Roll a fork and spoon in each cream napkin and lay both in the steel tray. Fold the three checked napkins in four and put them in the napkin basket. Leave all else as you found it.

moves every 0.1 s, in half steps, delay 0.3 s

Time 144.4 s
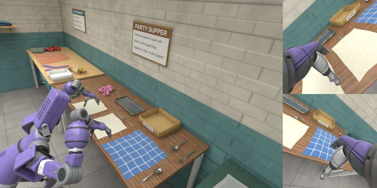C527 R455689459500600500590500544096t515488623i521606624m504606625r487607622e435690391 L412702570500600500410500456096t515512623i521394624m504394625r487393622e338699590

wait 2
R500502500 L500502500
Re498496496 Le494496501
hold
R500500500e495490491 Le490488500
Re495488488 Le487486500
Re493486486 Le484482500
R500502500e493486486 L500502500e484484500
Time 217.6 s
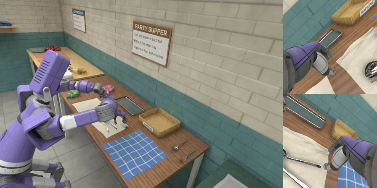C527 R477717535500600500586500552049t515515624i521579626m504578625r487579621e466638453 L448717593500600501409500458042t515482625i524425625m506425625r490460566e350668587

hold
R490500502500498500500t500497500i500503499m500503500r500503500
R479502506500496500500t500492500i500508499m500508500r500508500
R471502510500494500500t500489501i500511500m500511501r500511500
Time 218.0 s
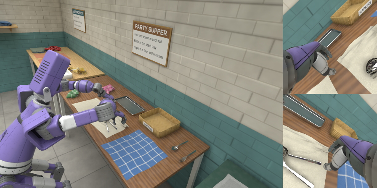C527 R476717534500600500586500551049t515515624i521579626m504578625r487579621e466638453 L447717593499600501409500459042t515482625i524425625m506425625r490460566e350668587

R467502512500494500500t500491500
R463504514499494502500m500504500
R460508514497492500500
R462510515500492500500
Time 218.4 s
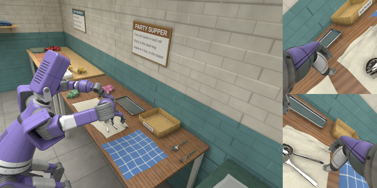C527 R471717536500600501585500553067t515506625i521588625m504588626r487589622e465638455 L447717593499600501409500459042t515482625i524425625m506425625r490460566e350668587

R466510513500492500500
R469510513500492500500
R473512514500492500500
R474514513500494500500
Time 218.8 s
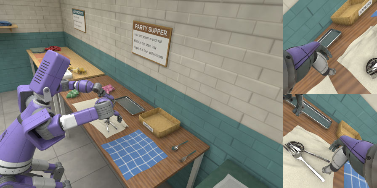C527 R463719539500600500582500558072t515503624i521590626m504590625r487591622e464639459 L447717593499600501409500459042t515482625i524425625m506425625r490460566e350668587

R477516512500494500500
R480524512
R486530511
R491532505e496514517
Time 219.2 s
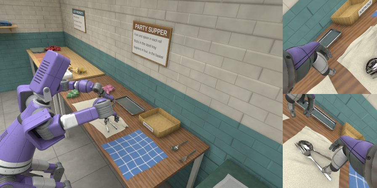C527 R457722541500600500579500562072t515503624i521590626m504590625r487591621e463640463 L447717593499600501409500459042t515482625i524425625m506425625r490460566e350668587

R496530502
R500522500
R500518500
hold
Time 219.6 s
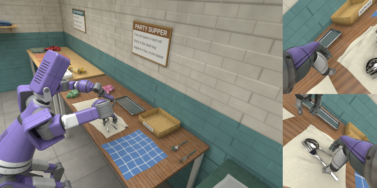C527 R455727543500600500578500563072t515503624i521590626m504590625r487591621e462644467 L447717593499600501409500459042t515482625i524425625m506425625r490460566e350668587

R500502500
hold
hold
R502500501t500505500i500498500m500497500r500497500
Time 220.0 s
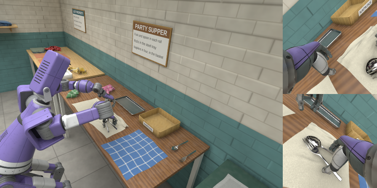C527 R455730543500600500578500563072t515503624i521590626m504590625r487591621e463645467 L447717593499600501409500459042t515482625i524425625m506425625r490460566e350668587

R505500504t500510500i500493500m500492500r500491500
R505500504t500514500i500489500m500488500r500488500
R505500504t500512500i500489500m500488500r500488500
R505500504t500511500i500489500m500488500r500488500
R505500504t500509500i500488500m500488500r500488500
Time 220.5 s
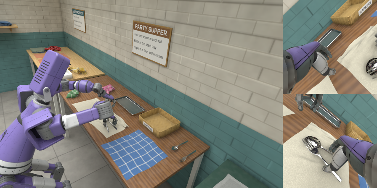C527 R455730544500600500578500563055t515512624i521583626m504582625r487582622e463645467 L447717593499600501409500459042t515482625i524425625m506425625r490460566e350668587

R505500504t500509500i500487500m500488500r500488500
R505500504t500509500i500494500m500495500r500495500
R505500504t500502500i500495500m500496500r500496500
R505500504t500503500
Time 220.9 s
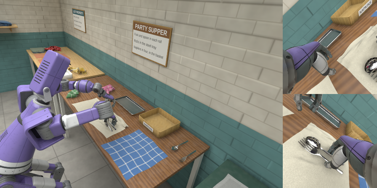C527 R456730544500600500578500563028t515525624i521568626m504567626r487567622e462646467 L447717593499600501409500459042t515482625i524425625m506425625r490460566e350668587

R505500504t500503499i500495499m500498499
R505500504t501512497i500492498m500496499r500497500
R505500504t500502500i500501500m500499500r501500500
R505500504r500501500
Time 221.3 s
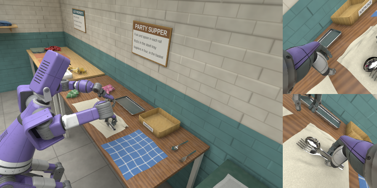C527 R457730545500600500578500563019t515529624i521562626m504563625r487563622e462646468 L447717593499600501409500459042t515482625i524425625m506425625r490460566e350668587

R503500503m500501500
R503500503500502500500
R505500504
R505502504
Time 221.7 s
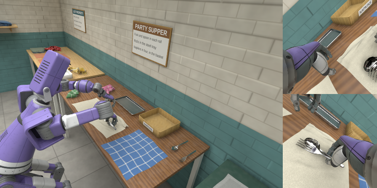C527 R458730546500600500578500563016t515532624i521563626m504562625r487563622e462646468 L447717593499600501409500459042t515482625i524425625m506425625r490460566e350668587

R505502504
R506500502
hold
hold
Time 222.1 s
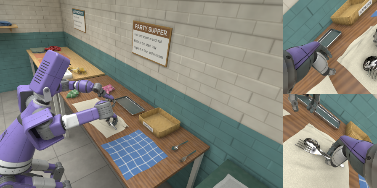C527 R459731547500600500578500562017t515531624i521563626m504562625r487563622e462646468 L447717593499600501409500459042t515482625i524425625m506425625r490460566e350668587

hold
hold
hold
hold
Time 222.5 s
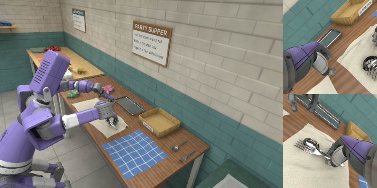C527 R460730547500600500578500562017t515531624i521563626m504563625r487563622e462646468 L447717593499600501409500459042t515482625i524425625m506425625r490460566e350668587

R502500501
R505500504502498501500
R506500508
R509500508
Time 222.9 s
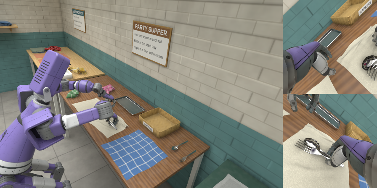C527 R460730547500600500578500562017t515531624i521563626m504563625r487563622e462646468 L447717593499600501409500459042t515482625i524425625m506425625r490460566e350668587

R509500508500498500500
R509500508
R508500506
R506500505
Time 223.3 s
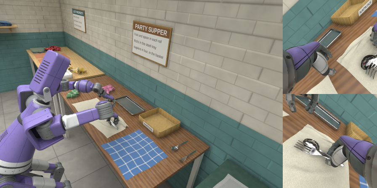C527 R461730548500600500578500563017t515531624i521563626m504563625r487563622e462647468 L447717593499600501409500459042t515482625i524425625m506425625r490460566e350668587

R503500503500498500500
hold
hold
R502500501
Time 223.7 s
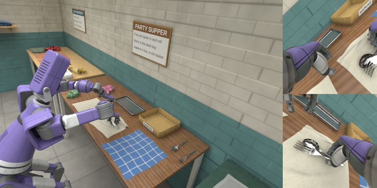C527 R463730549500600500577500564017t515531624i521563626m504563625r487564622e462647469 L447717593499600501409500459042t515482625i524425625m506425625r490460566e350668587

R505500504
R508500506500498500500
R509500508500496500500
R511500509
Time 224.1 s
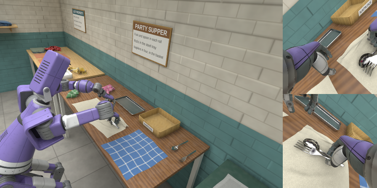C527 R463730550500600500577500564017t515531624i521563626m504563625r487564622e462647469 L447717593499600501409500459042t515482625i524425625m506425625r490460566e350668587

R511500509500496500500
R511498509
R509500508500496497500
R506500505
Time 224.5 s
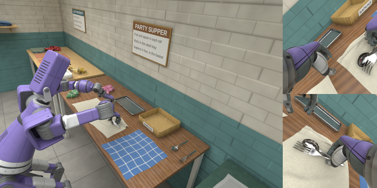C527 R465730551500600500575500566017t515531624i521563626m504563625r487564622e462648469 L447717593499600501409500459042t515482625i524425625m506425625r490460566e350668587

R505500504
hold
hold
hold
